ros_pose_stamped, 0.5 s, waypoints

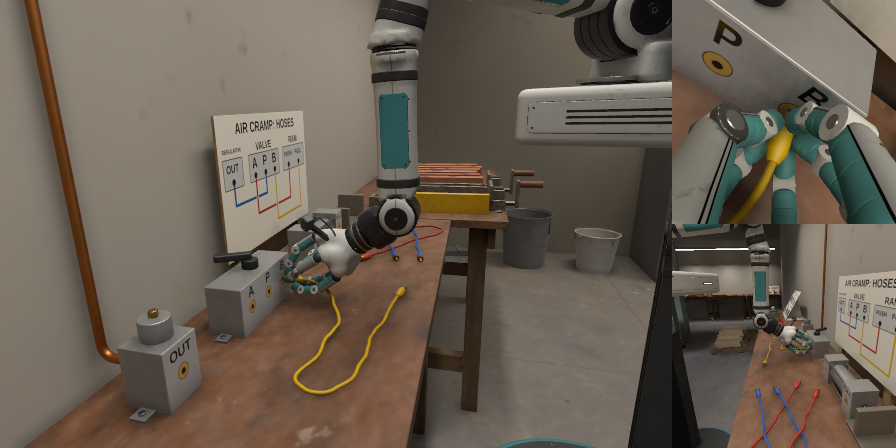R 544 301 51, 78 28 -56, 15 -95 -26, 13, tips 0 -14 147, 14 -4 147, 8 11 147, -10 14 147, -17 -6 147. Base. Camera -12 891 380, 58 -77 -27, -80 -60 -4
pose: {position: {x: 0.5442, y: 0.3011, z: 0.0505}, orientation: {x: -0.882, y: -0.011, z: -0.446, w: 0.152}}
gripper: {position: 0.0134}
thumb: {thumb_x: 0.0000, thumb_y: -0.0141, thumb_z: 0.1472}
index: {index_x: 0.0141, index_y: -0.0044, index_z: 0.1473}
middle: {middle_x: 0.0076, middle_y: 0.0107, middle_z: 0.1469}
ring: {ring_x: -0.0099, ring_y: 0.0137, ring_z: 0.1472}
little: {little_x: -0.0172, little_y: -0.0057, little_z: 0.1471}
base: {forward: 0.0000, left: 0.0000, turn_left: 0.000}

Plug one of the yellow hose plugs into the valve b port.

pose: {position: {x: 0.5445, y: 0.3005, z: 0.0497}, orientation: {x: -0.882, y: -0.011, z: -0.446, w: 0.151}}
gripper: {position: 0.0293}
thumb: {thumb_x: 0.0000, thumb_y: 0.0164, thumb_z: 0.1216}
index: {index_x: -0.0257, index_y: 0.0078, index_z: 0.1076}
middle: {middle_x: -0.0167, middle_y: -0.0227, middle_z: 0.1078}
ring: {ring_x: 0.0158, ring_y: -0.0227, ring_z: 0.1072}
little: {little_x: 0.0268, little_y: 0.0098, little_z: 0.1075}
base: {forward: 0.0000, left: 0.0001, turn_left: 0.001}
